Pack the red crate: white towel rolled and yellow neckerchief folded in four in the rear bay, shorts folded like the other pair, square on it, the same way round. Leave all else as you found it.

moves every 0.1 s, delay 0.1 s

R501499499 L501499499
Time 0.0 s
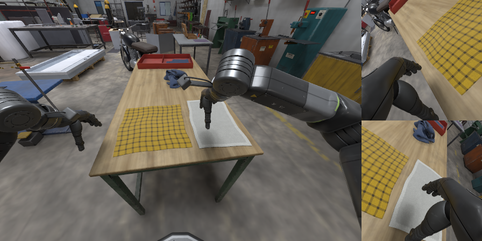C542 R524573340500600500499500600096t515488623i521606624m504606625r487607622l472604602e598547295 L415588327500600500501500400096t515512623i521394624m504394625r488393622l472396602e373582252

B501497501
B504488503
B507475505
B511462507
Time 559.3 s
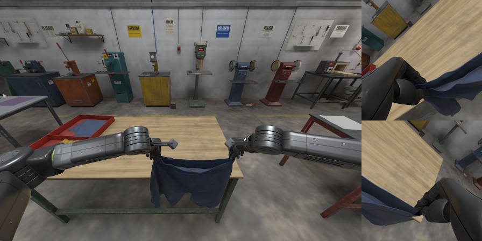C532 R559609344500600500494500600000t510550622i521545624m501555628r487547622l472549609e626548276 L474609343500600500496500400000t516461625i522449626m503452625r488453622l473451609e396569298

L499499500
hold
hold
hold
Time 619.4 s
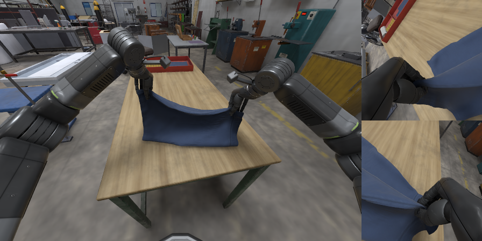C542 R556583359487599492507509599000t515539624i522551626m504549625r487547622l472549609e611565285 L464569368488599493493492401000t515456623i522447626m503451626r488453621l472451609e415553299

R500513520491504500500 L502520538493504499500
R500515518493504499500 L501523532497504499500
R500515515494503498500 L500525525500504498500
R499515513495502498500 L499527522502503498500
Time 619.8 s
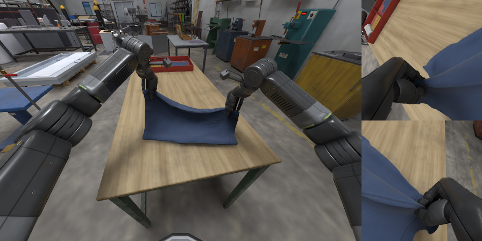C542 R556589365487597481512521597000t516539625i522551626m504549625r487547622l472549609e603565291 L465577381488598484488482402000t515456623i522447626m503451626r488453621l472451609e428552303

R499515513495502498500 L500527522502503497500
R499515513496502498500 L500527522502503497500
R500515513496502498500 L500526521502503497500
R500514511497501499500 L500524516504502497500
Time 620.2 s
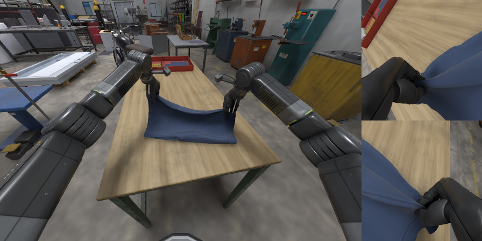C542 R556596372489596473516529594000t516539625i522551626m504549625r487547622l472549609e596565295 L465590392491599486482484403000t515456623i522447626m503451626r488453621l472451609e436555304

R499513508497500499500 L500520512505501497500
R499512506 L498519509505501498500
R499512506499500498500 L499518508505501498500
R499512506499500498500 L499519508505500497500
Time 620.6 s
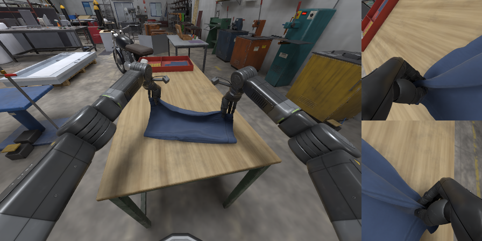C542 R557602376490594469517533593000t516539625i522551626m504549625r487547622l472549609e591566298 L466599399495599491479490403000t515456623i522447626m503451626r488453621l472451609e441557305

R499511505498499498500 L500517508505500497500
R499507503 L499511505
hold
hold
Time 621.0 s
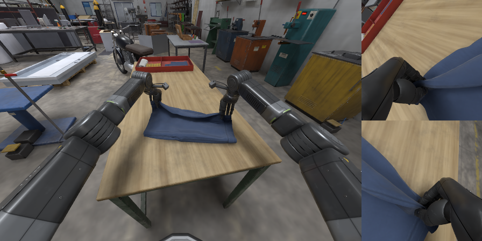C542 R557607378492594466517534592000t516539625i522551626m504549625r487547622l472549609e587566299 L466606403498600496479496402000t515456623i522447626m503451626r488453621l472451609e444560304

hold
hold
L499499497
hold
R499502501497500501500 L500503498501500499500
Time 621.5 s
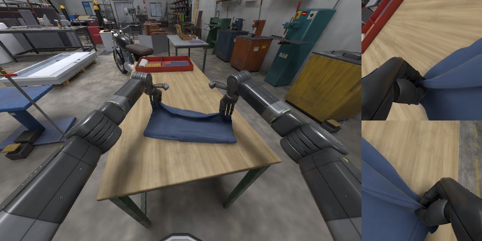C542 R557607378492594467517534592000t516539625i522551626m504549625r487547622l472549609e587566299 L466606403498600497479496402000t515456623i522447626m503451626r488453621l472451609e444560305

R499506502493500501500 L500507499502500499500
R499509503491500501500 L499511499503500498500
R499509503491500500500 L499510500
R499509503491500501500 L499510500502500498500
